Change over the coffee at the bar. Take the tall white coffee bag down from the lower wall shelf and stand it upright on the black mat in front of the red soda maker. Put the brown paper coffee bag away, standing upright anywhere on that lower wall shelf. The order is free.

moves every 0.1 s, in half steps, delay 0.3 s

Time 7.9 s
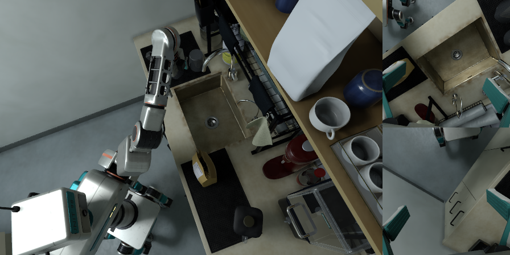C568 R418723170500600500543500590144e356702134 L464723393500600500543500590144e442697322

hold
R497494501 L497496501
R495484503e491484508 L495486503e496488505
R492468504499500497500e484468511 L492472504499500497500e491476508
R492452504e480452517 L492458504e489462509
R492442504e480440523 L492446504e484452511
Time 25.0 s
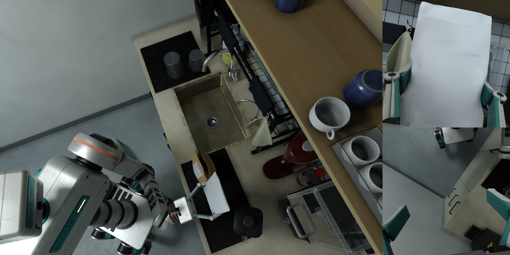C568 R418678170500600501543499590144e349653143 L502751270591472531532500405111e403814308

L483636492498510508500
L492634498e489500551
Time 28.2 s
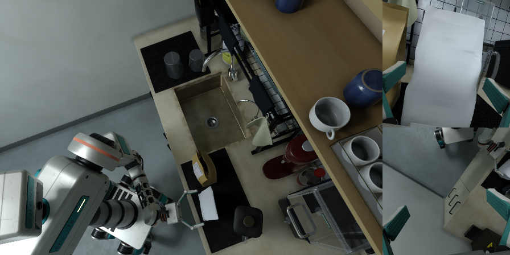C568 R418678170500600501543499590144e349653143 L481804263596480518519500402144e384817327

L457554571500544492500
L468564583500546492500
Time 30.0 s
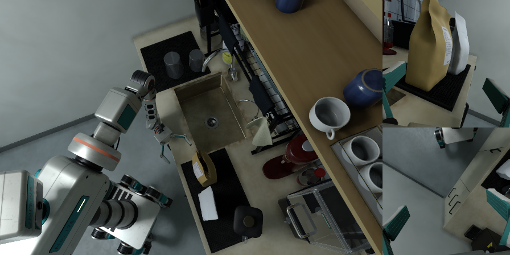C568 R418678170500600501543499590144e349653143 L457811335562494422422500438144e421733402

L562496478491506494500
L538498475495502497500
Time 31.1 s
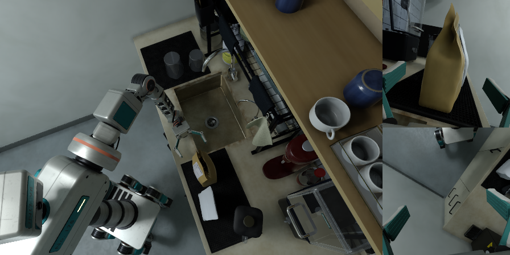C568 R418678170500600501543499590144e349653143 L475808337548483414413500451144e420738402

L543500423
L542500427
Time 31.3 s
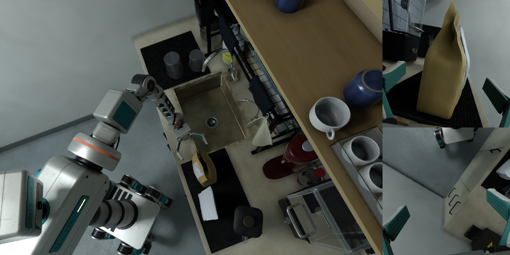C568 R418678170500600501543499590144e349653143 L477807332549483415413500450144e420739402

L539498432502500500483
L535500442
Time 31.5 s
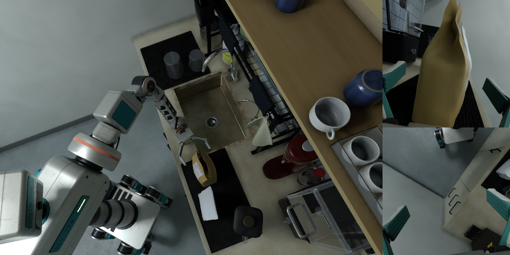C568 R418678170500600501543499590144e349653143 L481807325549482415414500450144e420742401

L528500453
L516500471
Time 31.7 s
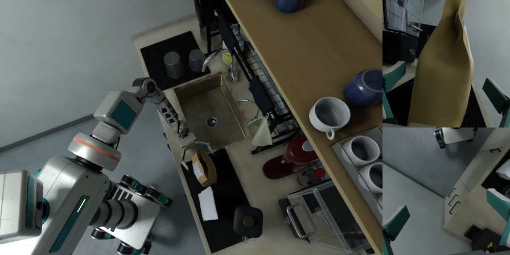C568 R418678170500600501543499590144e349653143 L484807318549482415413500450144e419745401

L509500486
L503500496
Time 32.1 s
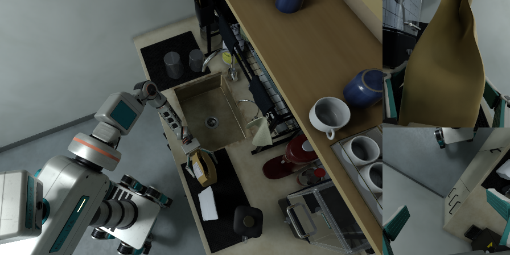C568 R418678170500600501543499590144e349653143 L489807310549483415414500450127e419750399

L500500500500500500466
hold
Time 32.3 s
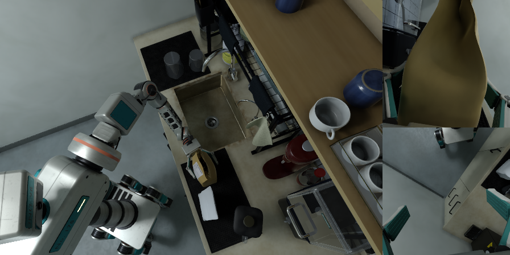C568 R418678170500600501543499590144e349653143 L490807309549483415414501450127e420751399

hold
L500500498498498500490
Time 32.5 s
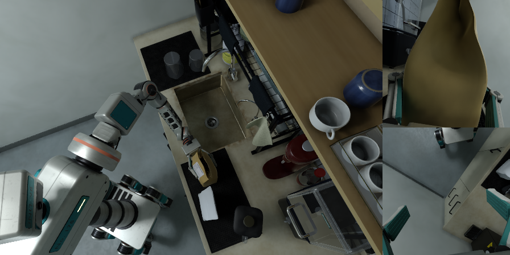C568 R418678170500600501543499590144e349653143 L490807309549483415413500450093e420750399

L500500500498498500490
L500502500500500500490
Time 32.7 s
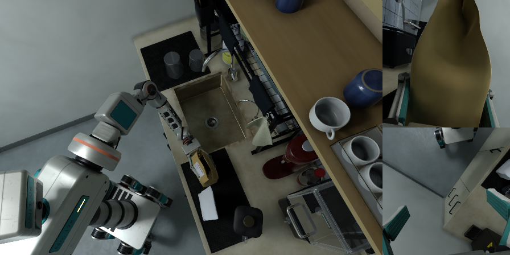C568 R418677170500600501543499590144e349653143 L490807309549483415413500450083e420750399

hold
L502498498500500500490
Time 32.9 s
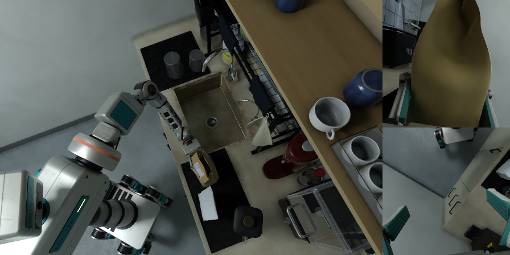C568 R418678170500600501543499590144e349653143 L490806309549483415414500450078e420750399

L500490500
L500478502498500498490
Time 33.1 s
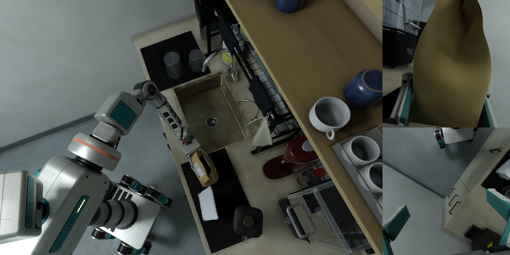C568 R418677170500600501543499590144e349653143 L490806309550483415414500449073e420750399

L500464502498500498500
L499450504
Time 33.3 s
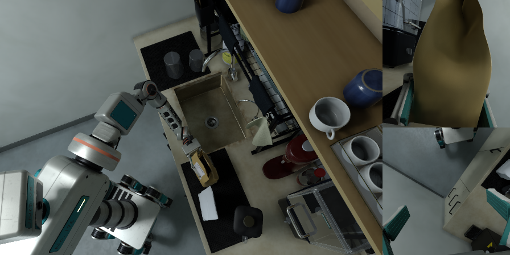C568 R418678170500600501543499590144e349653143 L490806309550484415414500450070e420750399

L497444504
L495446503
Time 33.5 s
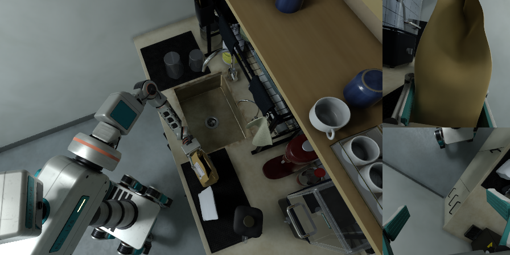C568 R418678170500600501543499590144e349653143 L489806310550484415414500450068e420749400

L498460502498500500490
hold
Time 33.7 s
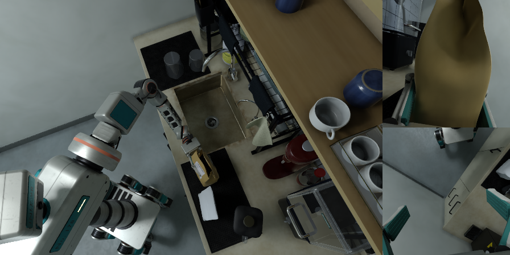C568 R418678170500600501543499590144e349653143 L490802310550483415414500450066e421745400

L500490500498500500494
hold
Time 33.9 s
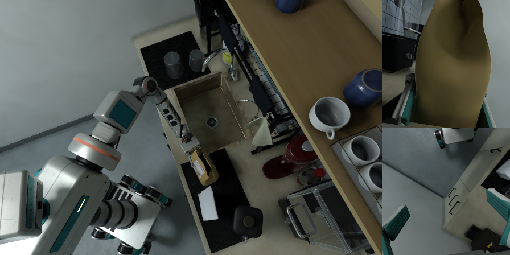C568 R418678170500600501543499590144e349653143 L489798310550483415414500449065e422740401

hold
hold
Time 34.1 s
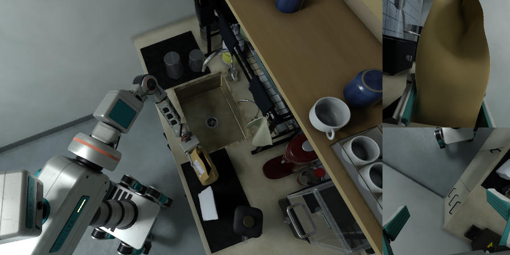C568 R418678170500600501543499590144e349653143 L489796311550483415414500449063e423737401

hold
hold
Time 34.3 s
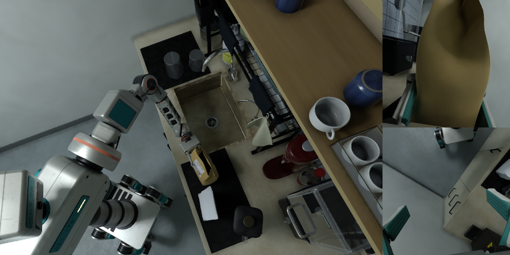C568 R418678170500600501543499590144e349653143 L489796311550483415414500449063e423737401

hold
L498496500500500500507
hold
L500490500500498498490
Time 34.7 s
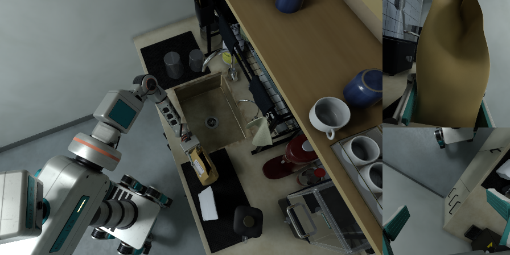C568 R418678170500600501543499590144e349653143 L489796311550483415414500449062e423738401

L500468498500496498500
L505442497500490498500
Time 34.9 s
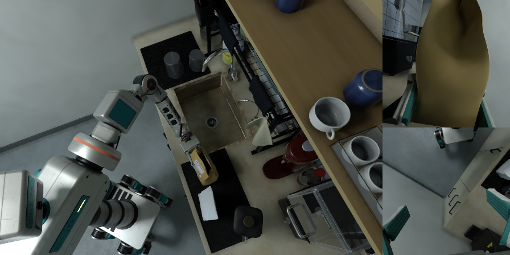C568 R418678170500600501543499590144e349653143 L489796311550483415414500449062e423738401

L514414493498480498500
L527394487496470497495
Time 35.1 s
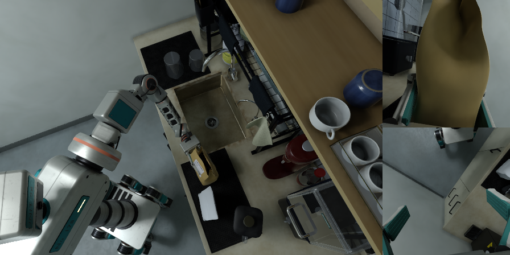C568 R418678170500600501543499590144e349653143 L489795311550483415414500449062e423737401

L544382483496460497500
L557376479496454497500
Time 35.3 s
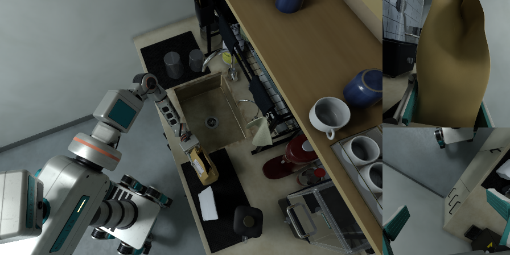C568 R418678170500600501543499590144e349653143 L489792311552483416415500447058e424733401

L566378477497452495500
L572378476495450495500
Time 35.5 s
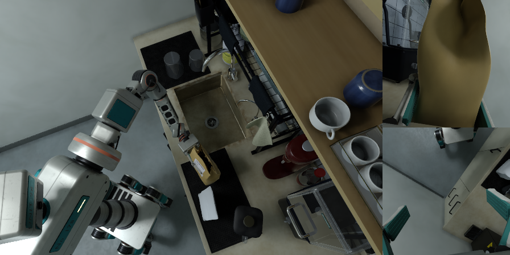C568 R418678170500600501543499590144e349653143 L491784310558482421419500441057e425725400

L574378479495450495500
L576376479497448495500
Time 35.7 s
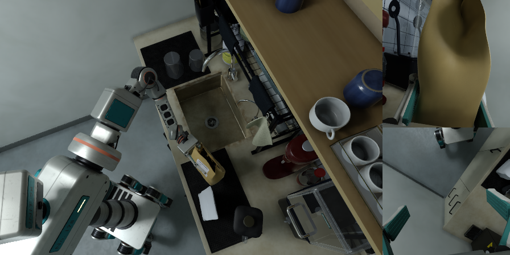C568 R418678170500600501543499590144e349653143 L496774308568481429428500431057e427718399

L574374481499450496500
L567370483499450496492
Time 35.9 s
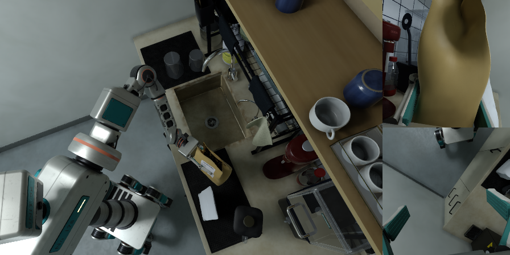C568 R418678170500600501543499590144e349653143 L502764306577479439438501421057e427716399

L558370488499452496500
L549368490498454498500
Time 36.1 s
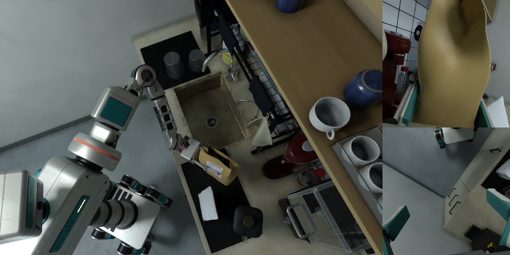C568 R418678170500600501543499590144e349653143 L508754304585478452451500413057e426719399

L539362492498456498500
L526354491500458498500
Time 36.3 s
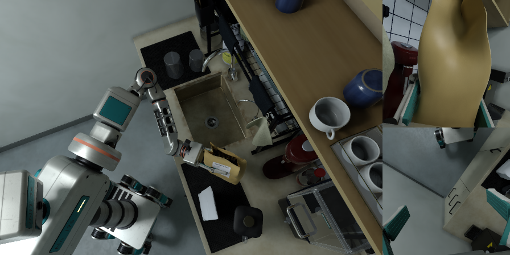C568 R418678170500600501543499590144e349653143 L515743303591477465464501407057e426729399

L511350496500460498500e606568375
L496348501500464500500e607522377
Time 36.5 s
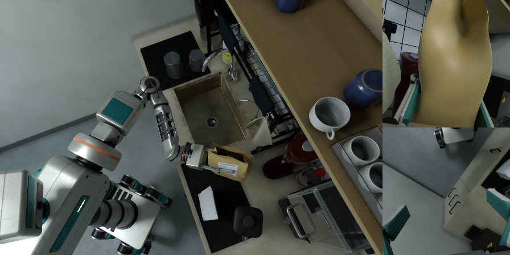C568 R418678170500600501543499590144e349653143 L519733302595476478478500403054e428745396

L480350510500468500507e601482388
L468352516502472502500e592456401
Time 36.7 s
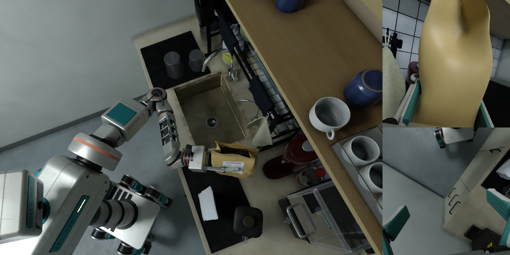C568 R418678170500600501543499590144e349653143 L522721302597476490490500400054e435757387

L458354524502474502500e581434417
L453356529501478504500e570416429
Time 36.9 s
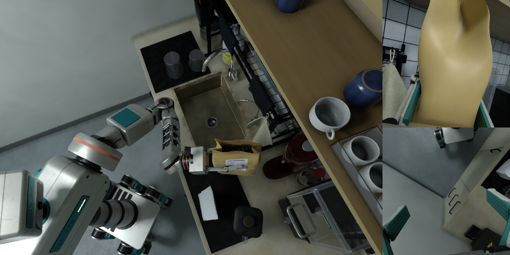C568 R418678170500600501543499590144e349653143 L523709302597477501501500400053e444761376

L450358534499482504500e558404449
L447362538500486502500e543392462
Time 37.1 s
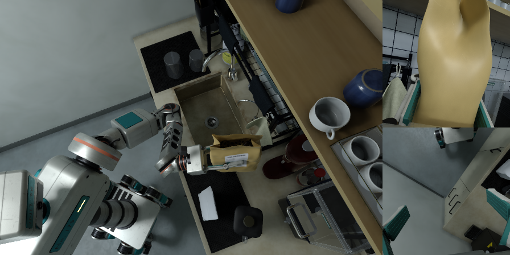C568 R418678170500600501543499590144e349653143 L520697303597478510510500400053e452758367

L448362544500490502500e529386478
L449362549500492502492e517384487
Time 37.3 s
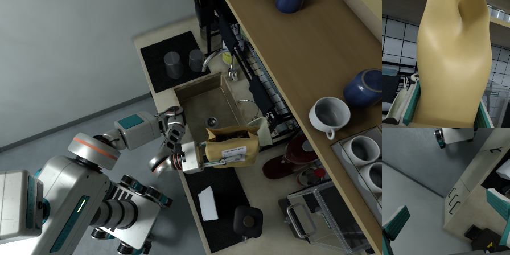C568 R418678170500600501543499590144e349653143 L517686305596479516517500401053e459751361

L452364553500496502500e508388493
L458366555500498502500e502400498
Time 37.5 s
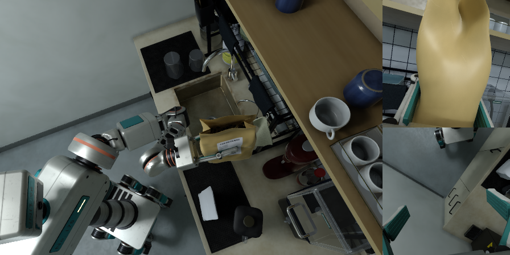C568 R418678170500600501543499590144e349654143 L513674308596480521521500402053e463743357

L465366560500502502500
L472366564500504500500
